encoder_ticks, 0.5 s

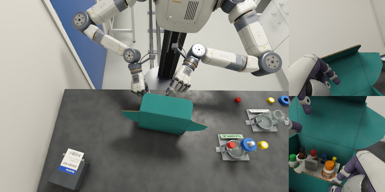R joints 51 56 -76 125 16 -47 95, 508 -101 899, 18 50 -85, 98 -1 21, 0, tips 16 39 124, 17 51 125, 6 45 63, -10 43 56, -22 42 51. L joints 63 35 -84 128 -9 -72 100, 530 -12 1014, 55 -43 -71, -79 1 -62, 13, tips 15 -27 125, 15 -66 125, 7 -44 74, -10 -40 66, -21 -39 60. Torso joints 689. Base. Camera 892 -65 1638, -46 -7 -89, -18 98 1
2624,2690,1187,3474,2232,1512,3124,0,16,39,124,17,51,125,6,45,63,-10,43,56,-22,42,51,2770,2448,1089,3506,1945,1230,3186,13,15,-27,125,15,-66,125,7,-44,74,-10,-40,66,-21,-39,60,689,0,0,2048

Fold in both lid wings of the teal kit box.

2625,2692,1188,3477,2233,1512,3122,0,16,37,124,17,53,126,6,45,63,-10,43,56,-22,42,51,2802,2495,1143,3562,2068,1211,3184,13,15,-26,124,15,-66,125,6,-44,74,-10,-40,66,-22,-39,59,689,0,0,2048
